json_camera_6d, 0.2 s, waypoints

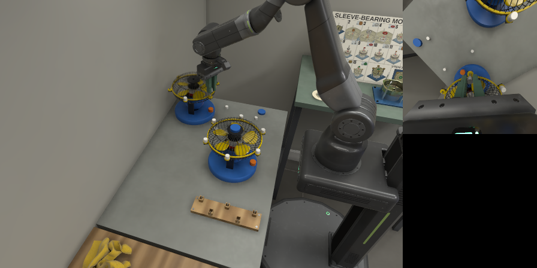R 40 -185 1160, 2 72 70, -75 47 -46, 13. Base. Camera 862, -2 -72 -69
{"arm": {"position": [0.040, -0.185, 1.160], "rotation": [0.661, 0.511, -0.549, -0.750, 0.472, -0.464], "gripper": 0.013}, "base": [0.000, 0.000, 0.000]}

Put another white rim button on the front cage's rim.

{"arm": {"position": [0.039, -0.183, 1.162], "rotation": [0.662, 0.513, -0.547, -0.750, 0.470, -0.466], "gripper": 0.000}, "base": [0.000, 0.000, 0.000]}
